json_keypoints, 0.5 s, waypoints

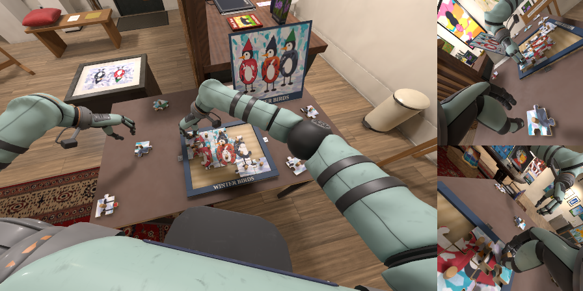R 437 178 53, 0 0 -100, -35 94 0, 4, tips 13 32 105, 20 49 105, 5 49 105. L 368 387 113, 0 0 -100, -76 64 0, 26, tips 13 -20 105, 20 -58 106, 5 -59 106. Camera 143 -4 529, 48 12 -87, 18 -98 -4
{"right": {"points": [437.5, 177.6, 172.7, 441.6, 166.2, 52.7, 433.1, 188.8, 52.7], "thumb": [12.6, 32.0, 104.6], "index": [20.0, 48.5, 105.5], "middle": [5.1, 48.8, 104.8]}, "left": {"points": [367.9, 387.1, 232.5, 350.5, 402.3, 112.5, 385.8, 372.5, 112.5], "thumb": [12.8, -19.8, 104.7], "index": [19.9, -58.4, 105.8], "middle": [5.5, -58.8, 105.6]}}

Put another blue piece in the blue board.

{"right": {"points": [440.7, 175.8, 166.1, 442.3, 168.3, 45.9, 435.3, 187.0, 46.3], "thumb": [13.7, 41.9, 101.5], "index": [18.6, 42.4, 103.4], "middle": [5.6, 45.5, 103.7]}, "left": {"points": [368.0, 387.1, 232.5, 350.5, 402.4, 112.5, 386.1, 372.3, 112.6], "thumb": [13.0, -19.6, 104.7], "index": [20.0, -58.4, 105.8], "middle": [5.4, -58.9, 105.6]}}
